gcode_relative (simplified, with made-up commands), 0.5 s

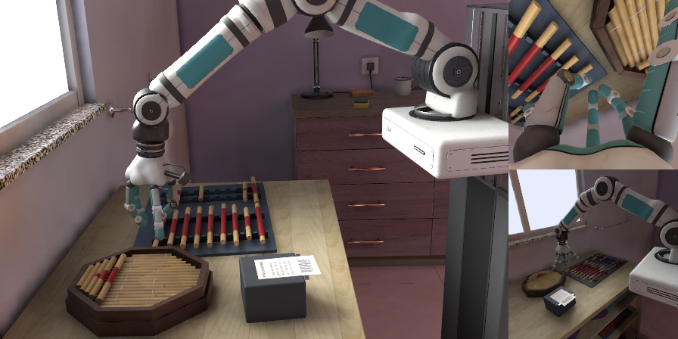R 738 31 95, 10 -1 -99, 99 -12 10, 18, tips 0 -17 147, 112 -36 130, 10 14 147, -10 13 147, -111 -36 131. Base. Camera 649 1249 588, -11 -94 -31, -99 13 -4

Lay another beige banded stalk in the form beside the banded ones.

G91 G1 X-35.7 Y-72.6 Z-31.7 A1.7 B10.4 C2.1 S17.4
